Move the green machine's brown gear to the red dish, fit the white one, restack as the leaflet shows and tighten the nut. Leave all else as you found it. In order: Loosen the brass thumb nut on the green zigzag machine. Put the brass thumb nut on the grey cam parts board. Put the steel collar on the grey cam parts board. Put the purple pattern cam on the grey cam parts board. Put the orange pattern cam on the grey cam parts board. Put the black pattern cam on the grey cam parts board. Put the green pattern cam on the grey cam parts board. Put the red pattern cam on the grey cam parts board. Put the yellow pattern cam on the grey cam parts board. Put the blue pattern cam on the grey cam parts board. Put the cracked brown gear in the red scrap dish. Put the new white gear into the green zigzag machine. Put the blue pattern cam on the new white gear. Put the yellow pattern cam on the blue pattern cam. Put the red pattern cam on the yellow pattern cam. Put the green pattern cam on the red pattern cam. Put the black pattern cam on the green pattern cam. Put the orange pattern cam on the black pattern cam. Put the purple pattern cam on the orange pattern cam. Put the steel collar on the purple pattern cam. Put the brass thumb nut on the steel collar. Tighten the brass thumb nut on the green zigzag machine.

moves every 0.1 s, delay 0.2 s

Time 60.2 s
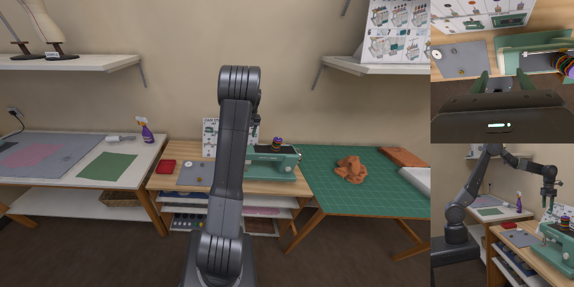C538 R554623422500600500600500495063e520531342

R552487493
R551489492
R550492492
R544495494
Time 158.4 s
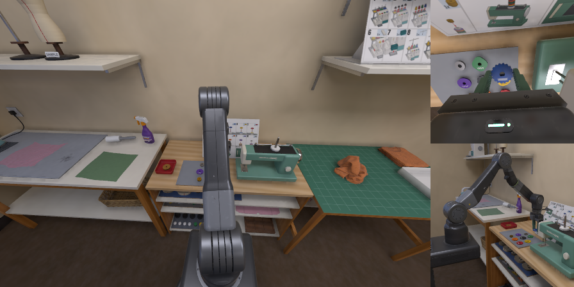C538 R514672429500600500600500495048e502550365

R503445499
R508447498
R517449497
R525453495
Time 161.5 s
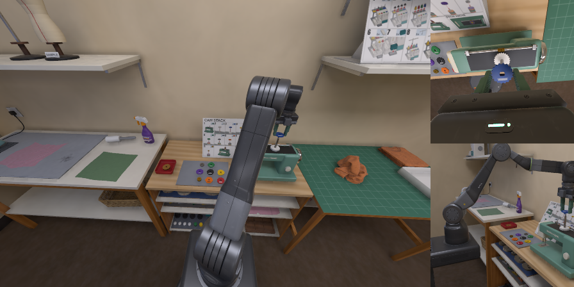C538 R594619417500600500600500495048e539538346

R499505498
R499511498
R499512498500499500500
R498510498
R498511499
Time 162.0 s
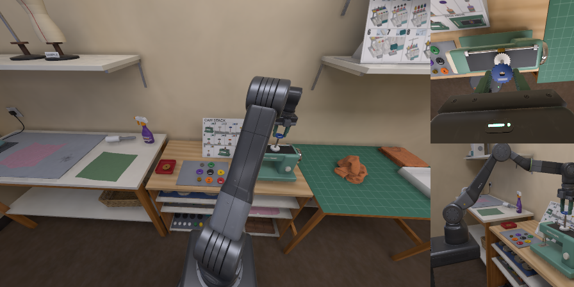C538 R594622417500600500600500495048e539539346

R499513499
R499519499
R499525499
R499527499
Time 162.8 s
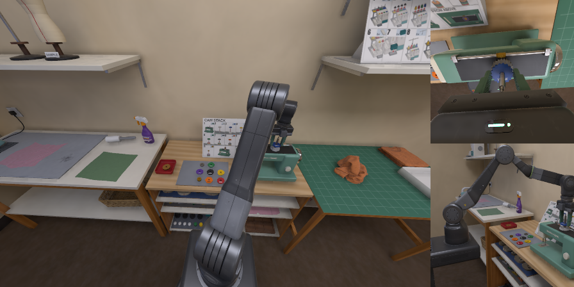C538 R594638417500600500600500496048e541543350

hold
R499500499500500500515
hold
hold
R499500499
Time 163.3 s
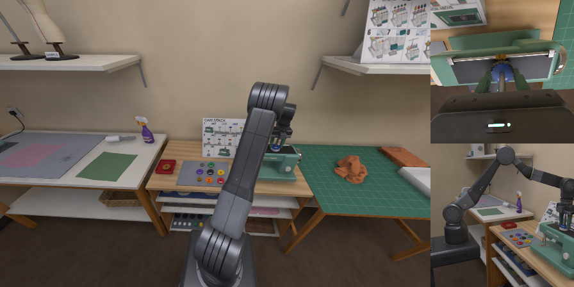C538 R594641417500600500600500496048e541543351

R499497499
R499490499
R499480499
R498467499
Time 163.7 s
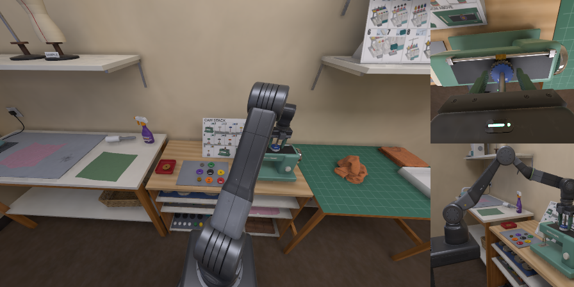C538 R594640417500600500600500496063e541543350

R499457499
R499458499
R498466499
R494477499
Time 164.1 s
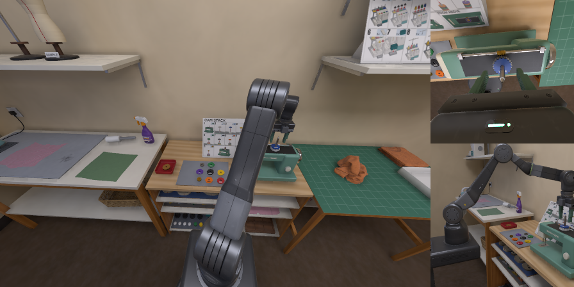C538 R593628417500600500600500496063e539540347

R489485499
R479493498
R469498497
R458500496
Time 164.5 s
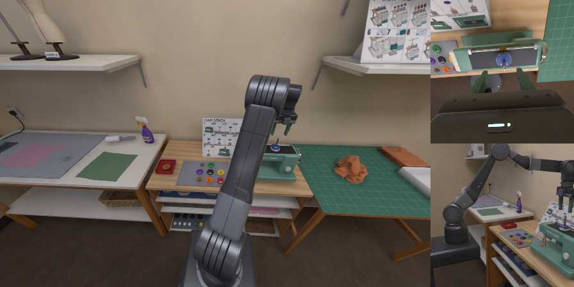C538 R591617417500600500600500496063e537537345

R450503496
R447505496
R447506496
R447506496
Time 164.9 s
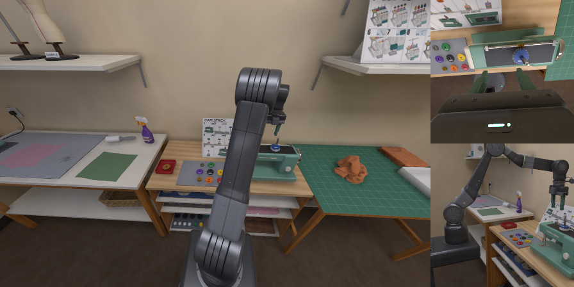C538 R575618416500600500600500496063e528531340

R447507496
R447507496
R447507496
R447510496
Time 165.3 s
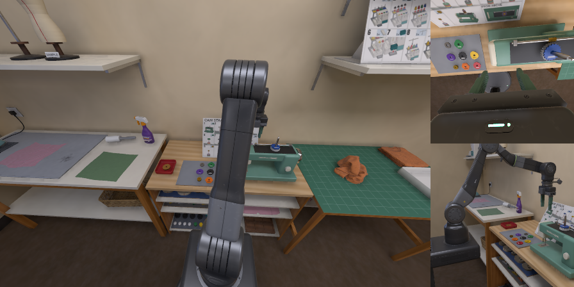C538 R549621414500600500600500496063e516526335

R449515496
R453522496
R458529496
R466537497
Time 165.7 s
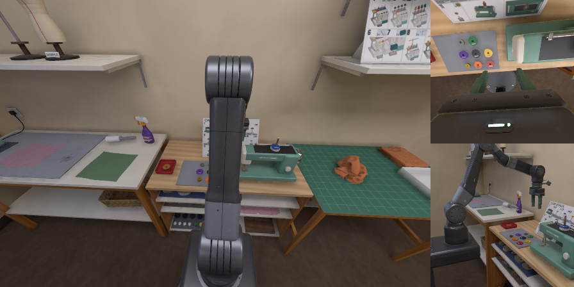C538 R530626413501600500600499496063e510525333

R474544497
R484549498
R491551498
R497552499
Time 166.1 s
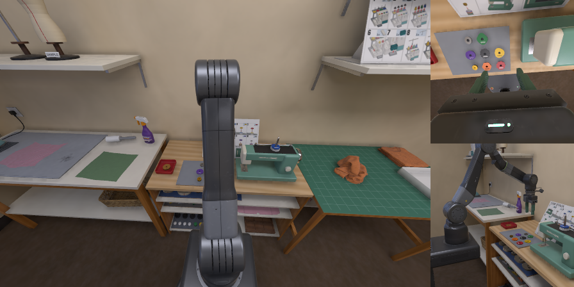C538 R514644412500600500600500496063e503530341

R499552499
R500551499
R500550499
R500544498
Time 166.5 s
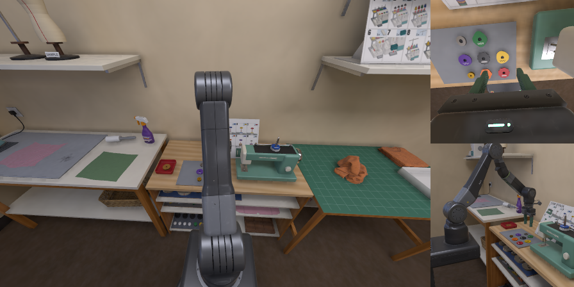C538 R512665412500600500600500496063e501537351

R500534499
R500521499
R500512499
hold
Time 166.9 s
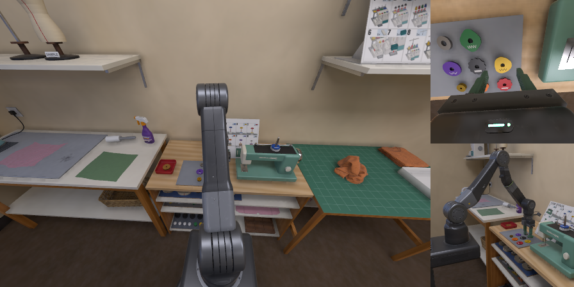C538 R512684412500600500600500496063e500547363

hold
R500499499500501500500
hold
hold
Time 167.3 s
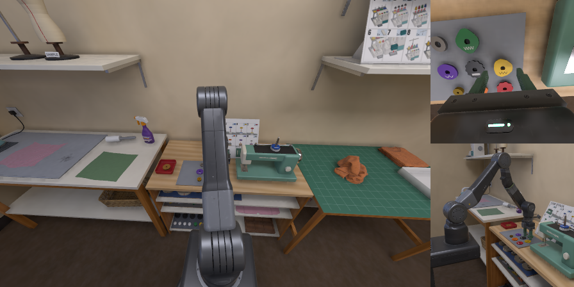C538 R512687412500600500600500496063e500549364

hold
hold
R501500499
R502500499
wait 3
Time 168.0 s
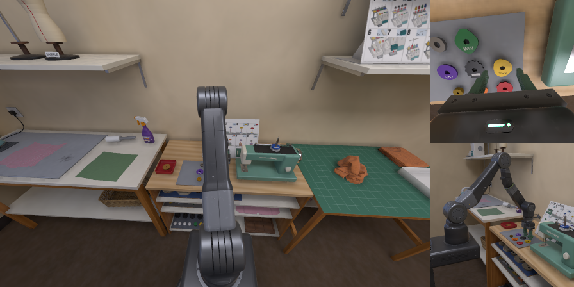C538 R513687412500600500600500495063e500549365

R500504500
R500510500
R500513500
R500513500
R500510500
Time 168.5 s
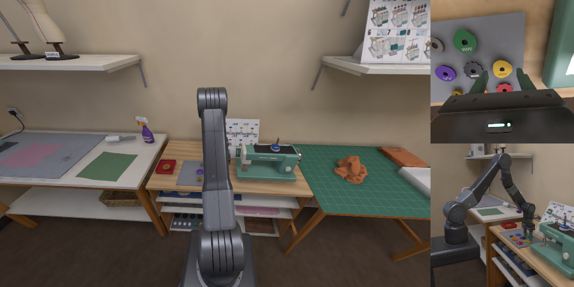C538 R513689412500600500600500495063e500551366

R500506500
R500502499
hold
hold
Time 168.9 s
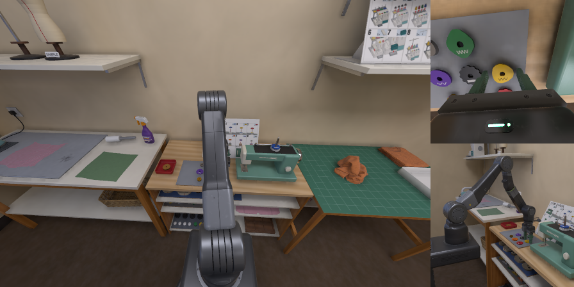C538 R513694412500600500600500495063e500554369

R500499499500500500460
R500499499500500500460
R500499499500500500460
R501500499501500500460
R501500499501500500490
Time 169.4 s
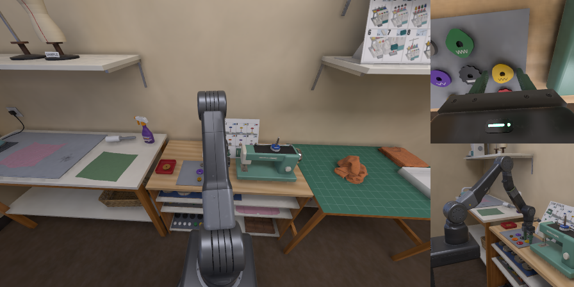C538 R513694412500600500600500495059e500554369

R500499499500500500490
R500499500500500500490
hold
hold
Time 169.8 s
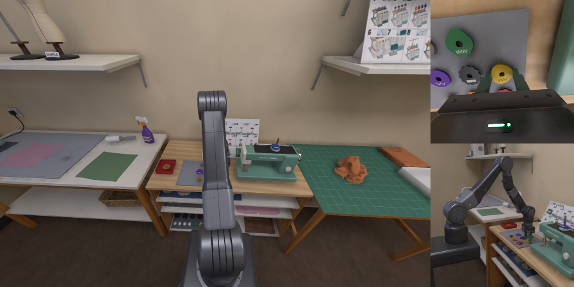C538 R513694412500600500600500495046e500554369

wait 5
R500490499
R500479499
R500465499
R500454499
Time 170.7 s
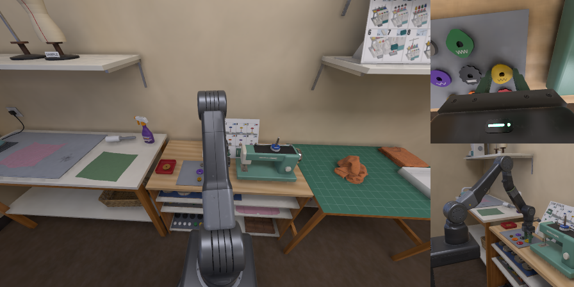C538 R513693412500600500600500495046e500553368

R500447499
R500445499
R500445499
R501445499
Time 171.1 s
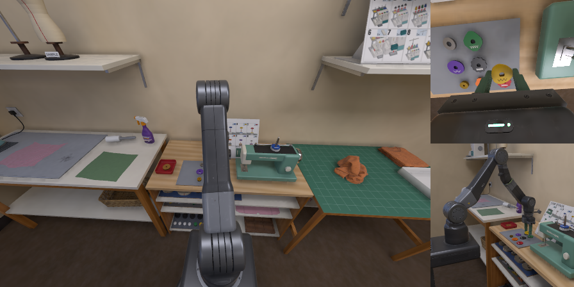C538 R513674412500600501600500495046e501542357

R504445500
R509446500
R517450500
R525453501
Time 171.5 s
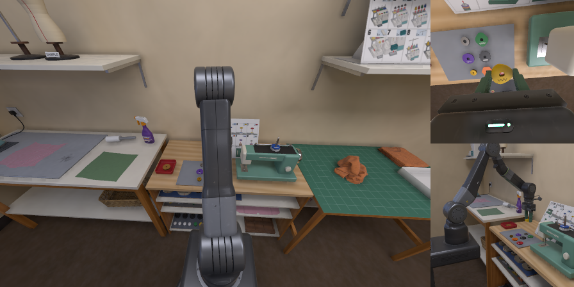C538 R513651412500600501600500495046e503531343

R535460501
R542467501
R548476502
R551483502
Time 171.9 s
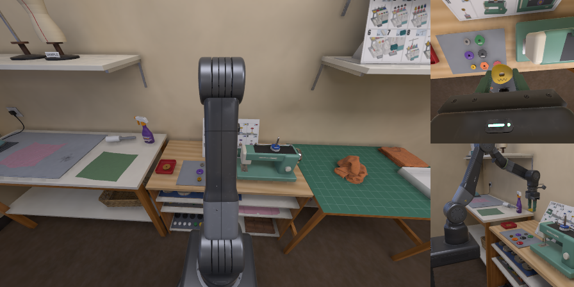C538 R524631413500600501600500495046e508525334

R553487502
R554489502
R554490502
R553490502
